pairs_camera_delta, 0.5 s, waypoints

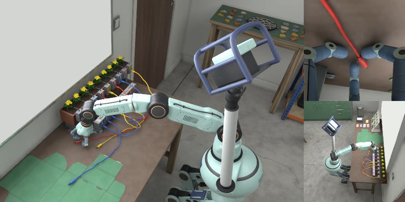R -389 221 1572, -31 70 65, -55 43 -72, 26, tips 0 -21 132, 18 11 132, -18 10 133. Base. Camera 1228, 8 -75 -65

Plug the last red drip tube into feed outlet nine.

position x=+1 y=+1 z=+0 rotation rx=+0.0 ry=+0.0 rz=+0.1 grip=-10 thumb thumb_x=+0 thumb_y=+5 thumb_z=+0 index index_x=-4 index_y=-3 index_z=+0 middle middle_x=+5 middle_y=-3 middle_z=+0 | base forward=+0 left=+0 turn_left=+0.0
